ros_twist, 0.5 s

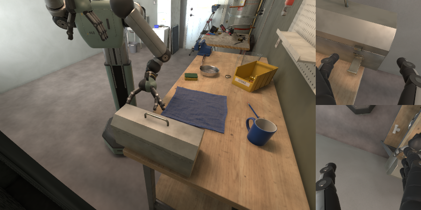R 481 71 383, 0 0 -100, 0 100 0, 126, tips 0 -75 145, 23 74 147, 0 74 147, -23 74 147. L 611 296 107, 86 -23 -45, -24 -97 5, 115, tips 0 67 145, 23 -102 129, 0 -66 147, -23 -102 129. Camera 1146 382 527, -78 -1 -62, -1 100 -1

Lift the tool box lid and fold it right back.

right_twist: {linear: {x: 0.000, y: 0.000, z: 0.000}, angular: {x: 0.00, y: 0.00, z: 0.00}}
right_gripper: {position: 0.126}
right_thumb: {thumb_x: 0.000, thumb_y: 0.000, thumb_z: 0.000}
right_index: {index_x: 0.000, index_y: 0.000, index_z: 0.000}
right_middle: {middle_x: 0.000, middle_y: 0.000, middle_z: 0.000}
right_ring: {ring_x: 0.000, ring_y: 0.000, ring_z: 0.000}
left_twist: {linear: {x: 0.053, y: -0.024, z: 0.000}, angular: {x: 0.00, y: 0.00, z: 0.02}}
left_gripper: {position: 0.089}
left_thumb: {thumb_x: 0.000, thumb_y: -0.027, thumb_z: 0.000}
left_index: {index_x: 0.000, index_y: 0.000, index_z: 0.000}
left_middle: {middle_x: 0.000, middle_y: 0.031, middle_z: 0.000}
left_ring: {ring_x: 0.000, ring_y: 0.000, ring_z: 0.000}
